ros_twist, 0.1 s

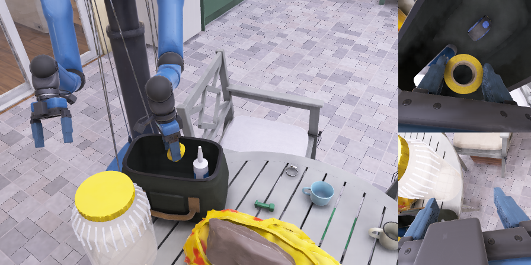R 635 -216 1084, 70 0 -72, -29 -91 -28, 94. L 657 128 996, 14 7 -99, -96 -24 -15, 59. Camera 1443 107 1764, -74 10 -66, 17 99 -4

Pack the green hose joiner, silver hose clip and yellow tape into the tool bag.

right_twist: {linear: {x: 0.000, y: 0.000, z: 0.000}, angular: {x: 0.00, y: 0.00, z: 0.00}}
right_gripper: {position: 0.094}
left_twist: {linear: {x: 0.016, y: 0.027, z: -0.194}, angular: {x: 0.38, y: 0.38, z: -0.45}}
left_gripper: {position: 0.050}
